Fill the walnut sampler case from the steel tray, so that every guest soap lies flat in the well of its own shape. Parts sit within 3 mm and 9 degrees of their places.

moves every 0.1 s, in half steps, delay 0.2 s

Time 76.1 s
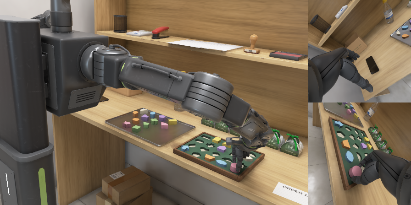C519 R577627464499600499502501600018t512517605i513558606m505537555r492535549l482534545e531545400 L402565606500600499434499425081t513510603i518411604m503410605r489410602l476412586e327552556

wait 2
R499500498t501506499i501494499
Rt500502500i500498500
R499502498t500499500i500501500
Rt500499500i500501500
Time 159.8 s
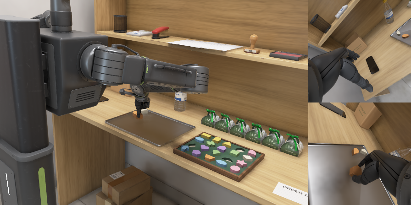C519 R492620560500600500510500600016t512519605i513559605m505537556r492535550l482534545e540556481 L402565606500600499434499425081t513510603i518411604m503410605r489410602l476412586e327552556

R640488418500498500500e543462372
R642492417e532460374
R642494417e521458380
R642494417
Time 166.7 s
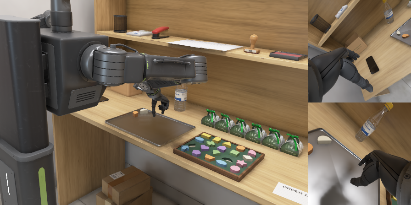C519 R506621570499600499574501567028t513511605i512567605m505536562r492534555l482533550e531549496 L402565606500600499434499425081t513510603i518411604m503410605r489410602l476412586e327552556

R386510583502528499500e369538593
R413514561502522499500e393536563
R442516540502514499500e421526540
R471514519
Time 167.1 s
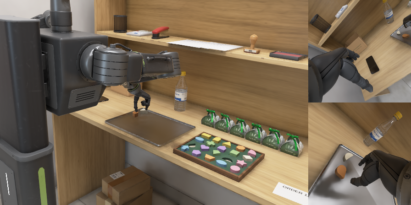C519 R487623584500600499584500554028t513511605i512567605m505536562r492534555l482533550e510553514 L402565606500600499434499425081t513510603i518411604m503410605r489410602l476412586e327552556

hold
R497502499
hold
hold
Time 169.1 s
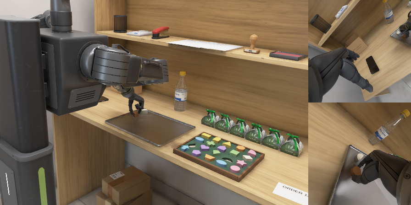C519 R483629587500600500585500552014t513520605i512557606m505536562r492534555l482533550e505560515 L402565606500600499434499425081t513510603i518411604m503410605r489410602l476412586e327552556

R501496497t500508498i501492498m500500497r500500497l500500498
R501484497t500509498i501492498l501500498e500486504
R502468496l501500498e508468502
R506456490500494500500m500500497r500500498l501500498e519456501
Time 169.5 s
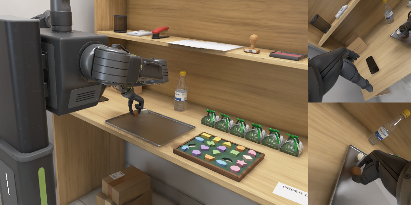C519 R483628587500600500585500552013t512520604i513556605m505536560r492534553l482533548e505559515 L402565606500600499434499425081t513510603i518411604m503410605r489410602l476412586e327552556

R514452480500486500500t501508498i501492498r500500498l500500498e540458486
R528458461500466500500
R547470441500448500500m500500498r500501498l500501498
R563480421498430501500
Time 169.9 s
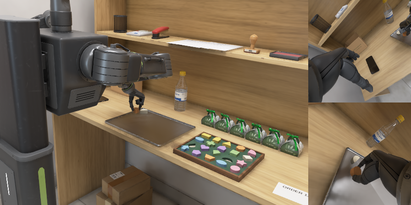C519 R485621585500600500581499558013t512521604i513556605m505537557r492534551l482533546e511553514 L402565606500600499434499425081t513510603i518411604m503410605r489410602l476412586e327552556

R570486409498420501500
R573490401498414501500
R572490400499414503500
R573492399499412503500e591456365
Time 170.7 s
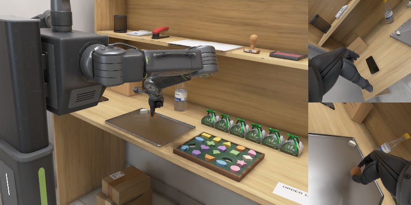C519 R507618555501600499503501600013t513521604i513556605m505537555r492535549l482534545e543539476 L402565606500600499434499425081t513510603i518411604m503410605r489410602l476412586e327552556

R555496430501438502500e508440449
R548496443501448502500e508474454
R551500444500446500500e518532426
R559502430500436500500e522582393
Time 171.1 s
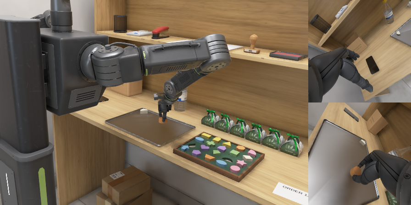C519 R517618543500600499465501594013t513521604i513556605m505537555r492535549l482534545e546530465 L402565606500600499434499425081t513510603i518411604m503410605r489410602l476412586e327552556

R566504414501422502500e516594390
R573502401502414503500e507572411
R573504401502412503500
R574506403499412503500
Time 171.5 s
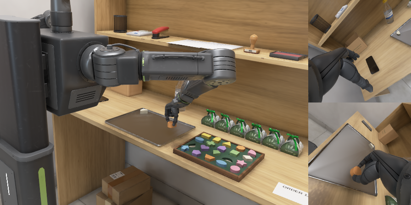C519 R527618530501600500432501573013t513521604i513556605m505537555r492535549l482534545e549542449 L402565606500600499434499425081t513510603i518411604m503410605r489410602l476412586e327552556

R571508407499414503500
R569510410498418501500e499506498
R559512421498430501500e500500509
R544514443499448498500
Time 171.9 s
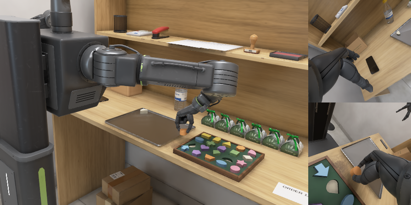C519 R540620513499600501404499527013t513521604i513556605m505537555r492535549l482534545e548546443 L402565606500600499434499425081t513510603i518411604m503410605r489410602l476412586e327552556

R528516464497468499500t502508499m500501499r499500499
hold
hold
R500500496499498498500
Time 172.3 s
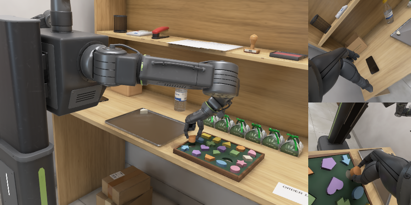C519 R544622507499600500400499510014t514520605i513556605m505537555r491535549l482534545e548547445 L402565606500600499434499425081t513510603i518411604m503410605r489410602l476412586e327552556

hold
hold
R499504498501498497500
R500510500501496497500
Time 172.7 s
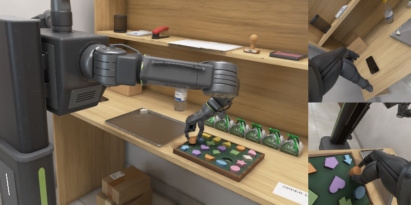C519 R544622507500600500400500509014t514521605i513556605m505537554r491535549l482534545e548546445 L402565606500600499434499425081t513510603i518411604m503410605r489410602l476412586e327552556

R500518500
R499520498
R499522498
R499520498
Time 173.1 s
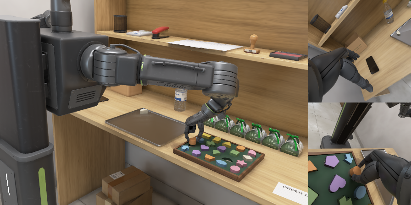C519 R545624507501600500400501507014t514521605i513556605m505537554r491535549l482534545e548548446 L402565606500600499434499425081t513510603i518411604m503410605r489410602l476412586e327552556

R499514498502500499500t499508498
R499508498
hold
hold
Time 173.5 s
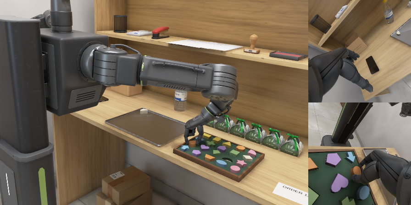C519 R544627507501600501400501507014t513521605i513556605m505537554r491535549l482534545e548549446 L402565606500600499434499425081t513510603i518411604m503410605r489410602l476412586e327552556

hold
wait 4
R497500499t500504499i500496499
R497502499t500499500i500499500
Ri500501500
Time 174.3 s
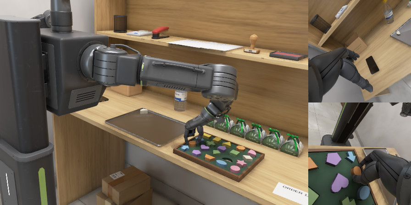C519 R544627507501600501400501507014t513520604i512556605m505537554r491535549l482534545e548549446 L402565606500600499434499425081t513510603i518411604m503410605r489410602l476412586e327552556

Rt500499500i500502500
Rt500498500i500502500
R501496497t500497500i500503500
R502484499498500501500t500496500i500505500m500499503r500500502l500500501
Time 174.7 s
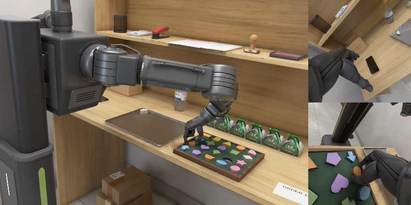C519 R544628507501600501400501507018t513518605i512559605m505537554r491535549l482534545e548549446 L402565606500600499434499425081t513510603i518411604m503410605r489410602l476412586e327552556

R500472500m500500505r500498503l500499503
R493462511499504503500t500499500m500500505l500499503
R483462526499510503500m500500504r500499503l500499503
R465466559498524501500m500500503l501499502e500484525
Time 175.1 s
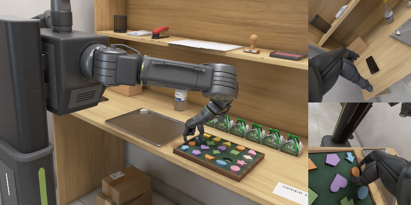C519 R544624508501600500400501507023t512515605i512563605m505537559r491533552l482533547e548548446 L402565606500600499434499425081t513510603i518411604m503410605r489410602l476412586e327552556

R447474592500538500500l501500501e501486546
R428482621500552500500m500500501r500500502l501500501e498490561
R418488639500560500500e494494575
R411492647502564499500l500500501e489494587
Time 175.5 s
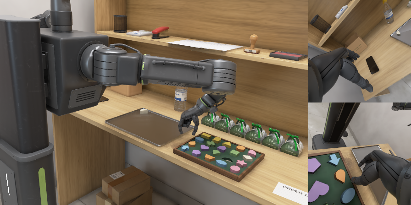C519 R537620520500600499403500525023t512515605i512564606m505537562r491533554l482532549e548546452 L402565606500600499434499425081t513510603i518411604m503410605r489410602l476412586e327552556

R410496650503564501500r500501501e483494599
R408498651503564501500e474488609
R411500652503564501500e463480622
R409502653504566500500e449470630
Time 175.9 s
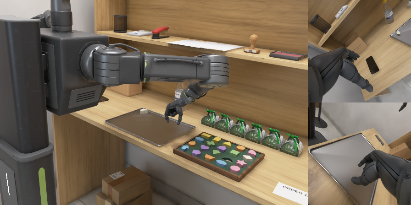C519 R523619545500600498418501557022t512515605i512564606m505537562r491534555l482532550e546544468 L402565606500600499434499425081t513510603i518411604m503410605r489410602l476412586e327552556

R411504652503566498500e430460641
R409506653503566498500e410460645
R413508651503564498500e391468645
R416512644503560498500e380486633
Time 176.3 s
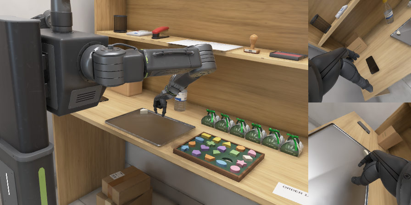C519 R509620570500600498444502583022t512515605i512564606m505537562r492534556l482532550e536539490 L402565606500600499434499425081t513510603i518411604m503410605r489410602l476412586e327552556

R423514631504556500500e382510613
R439518599506544499500e406524581
R458520568506530499500e431530553
R478516533e460524527
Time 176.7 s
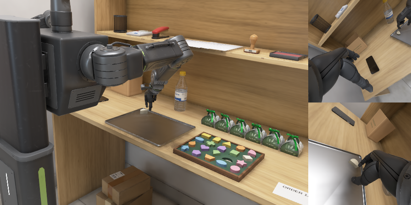C519 R496622593499600498473502596022t512515605i512564605m505537562r492534556l482532550e519539509 L402565606500600499434499425081t513510603i518411604m503410605r489410602l476412586e327552556

Re482516513
R498502504502502499500
hold
hold
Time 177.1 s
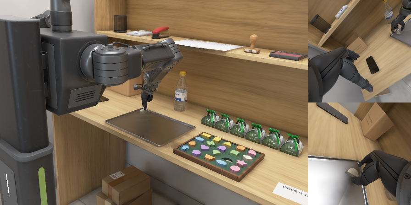C519 R493625597500600500480500598022t512515605i512564606m505537562r492534556l482532550e514542513 L402565606500600499434499425081t513510603i518411604m503410605r489410602l476412586e327552556

hold
R501510497t500505500i500494500e502522499
R498522497500498500500e502536496
R500526496t500505500i500494500e502540496
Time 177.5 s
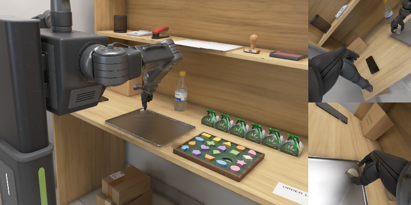C519 R493625598500600500480500598021t513516605i512562606m505537562r492534556l482532550e514543513 L402565606500600499434499425081t513510603i518411604m503410605r489410602l476412586e327552556

R501520497t500505500i500494500e502530495
Rt500504500i500494500e501518497
Rt500505500i501494500
Rt500504500i501494500
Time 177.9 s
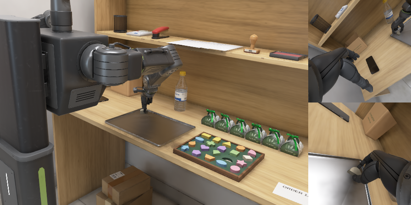C519 R493629598500600500479500598010t513523605i513554606m506537562r492534556l482532550e514548512 L402565606500600499434499425081t513510603i518411604m503410605r489410602l476412586e327552556

Rt500501499i500497499
Rt501506498i501492497m500500499r500500498l500501499
Rt501507498m500500497l501500498
Rt501509498r500500497l501500498
R498496497m500500497l501500498
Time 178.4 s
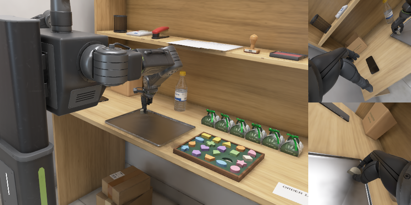C519 R494629598500600500479500598008t513523604i513551605m506537561r492534554l482533549e515548512 L402565606500600499434499425081t513510603i518411604m503410605r489410602l476412586e327552556

R498482497t500508498m500500497r500500498l500500498e507502496
R500468496r500500498l500500498e515494489
R506456487500502500500e527486482
R516454472500506500500i501493498m500500498r500501498l500501498e538474474
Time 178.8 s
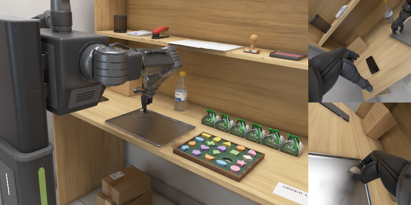C519 R493628598500600500479500598008t513524604i513552605m506537557r492534552l482533547e516548511 L402565606500600499434499425081t513510603i518411604m503410605r489410602l476412586e327552556

R538460442500514500500e565478449
R561468413500522500500e586478424
R582478385500528500500e598482401
R594484371500532500500e596482386
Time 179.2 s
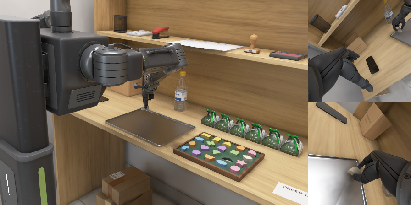C519 R497621592500600500483500599008t513524604i513552605m506537555r492535550l482534545e525543504 L402565606500600499434499425081t513510603i518411604m503410605r489410602l476412586e327552556

R597490362500534500500e589488374
R597492360498536501500e578492366
R597494360498536501500e566496361
R599494359498536501500e554498357
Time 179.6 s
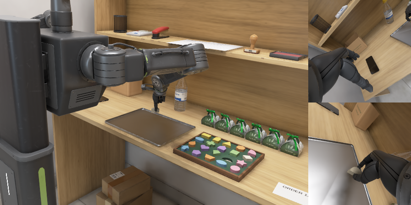C519 R512618572500600501501499600008t512524604i513552605m506537555r492535550l482534545e540541483 L402565606500600499434499425081t513510603i518411604m503410605r489410602l476412586e327552556

R599498359498536501500e540498355
R601498358498536501500e529498352
R599500359498536501500e516498353
R598502357498536501500e506502352
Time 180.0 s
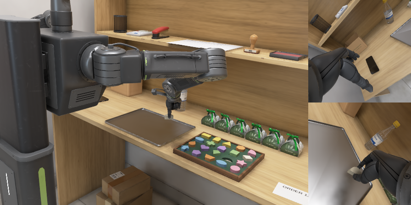C519 R528617549500600501522499598008t512524604i513552605m506537555r492535550l482534545e548541459 L402565606500600499434499425081t513510603i518411604m503410605r489410602l476412586e327552556

R598504357497536499500e495502353
R599506359497536499500e485502359
R599506359497536499500
R599508359498536501500
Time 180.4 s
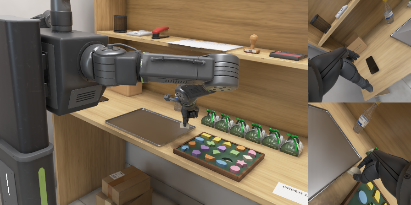C519 R544618526500600501541499591008t512524604i513552605m506537555r492535550l482534545e547541435 L402565606500600499434499425081t513510603i518411604m503410605r489410602l476412586e327552556

R599508359498536501500
R599510359500536500500
R594510366499534498500t502507498r500501499
R585512378499532498500
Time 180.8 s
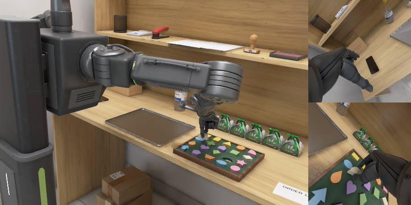C519 R560619504500600500559500581008t512524604i513552605m506537555r492535550l482534545e540543414 L402565606500600499434499425081t513510603i518411604m503410605r489410602l476412586e327552556

R565514408497524499500
R542516437498516501500
R521512468
R508506486500504500500
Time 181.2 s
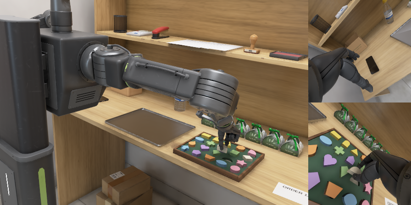C519 R573621485500600500571500570008t514524604i513552605m506537555r492535549l482534544e534544404 L402565606500600499434499425081t513510603i518411604m503410605r489410602l476412586e327552556

R502500495499502498500
hold
R499498498t499507499
hold
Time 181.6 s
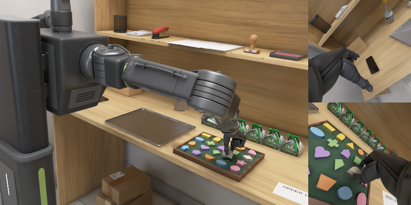C519 R575622482500600500573500568008t514524604i513552605m506537555r492535549l482534544e534545403 L402565606500600499434499425081t513510603i518411604m503410605r489410602l476412586e327552556

R499502498500498500500
R501506497501492502500
R501512497501490502500
R502516499
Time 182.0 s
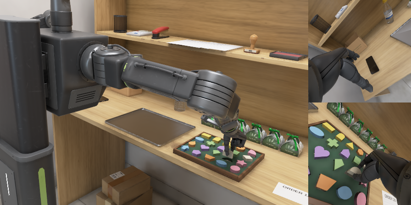C519 R575622482500600500573500569008t513524605i513552605m506537555r492535549l482534544e534545403 L402565606500600499434499425081t513510603i518411604m503410605r489410602l476412586e327552556

R499520498
R499522498
R499518498
hold
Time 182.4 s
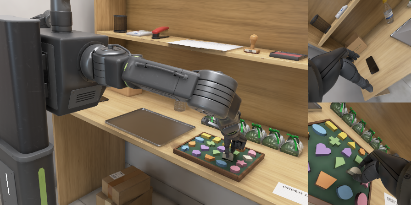C519 R576625482499600500570501571008t513524605i513552605m506537555r492535549l482534544e535545405 L402565606500600499434499425081t513510603i518411604m503410605r489410602l476412586e327552556

hold
R499502498
hold
hold
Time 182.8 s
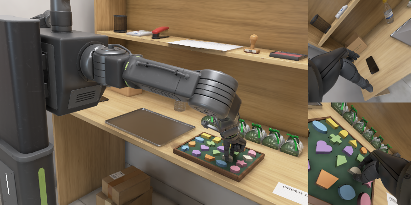C519 R576627482499600500570501572008t513524605i513552605m506537555r492535549l482534544e535545405 L402565606500600499434499425081t513510603i518411604m503410605r489410602l476412586e327552556

Rt501506499i501495499
R499500498t500502500i500498500
Rt500499500i500501500
Rt500498500
